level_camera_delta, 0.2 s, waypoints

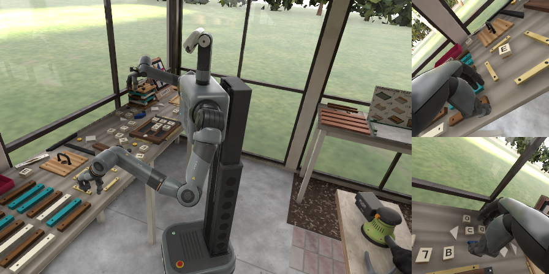R -443 630 1641, -12 99 -10, -65 0 76, 53, tips 17 12 123, 27 82 125, 6 82 124, -13 40 67. L -435 809 857, 0 100 0, 94 0 -35, 45, tips 17 -16 124, 26 -77 125, 6 -77 125, -13 -40 67. Base. Camera 1744, 4 51 86, 100 -8 0

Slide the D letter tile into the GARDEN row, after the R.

R492547538497534505501t500499500m500500500r500500500 L500500500500500500501t500501500i500500500m500501500r500500500 B500500500
